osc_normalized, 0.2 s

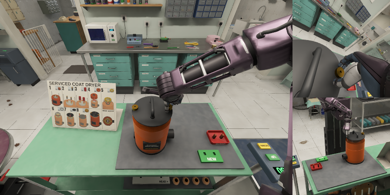R 481 -135 283, -1 -1 -100, 84 -54 0, 35, tips 12 16 105, 20 63 106, 5 64 106, -8 34 51, -18 33 46. Base. Camera 134 -8 653, 75 -6 -66, -8 -100 0

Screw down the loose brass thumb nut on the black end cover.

[-0.003, 0.004, -0.002, 0.011, 0.006, 0.659, 0.13, 0.000, 0.000, 0.000, 0.000, -0.007, 0.000, 0.000, -0.009, 0.000, 0.000, -0.006, -0.001, 0.000, 0.000, 0.000, 0.000, 0.000, 0.000]
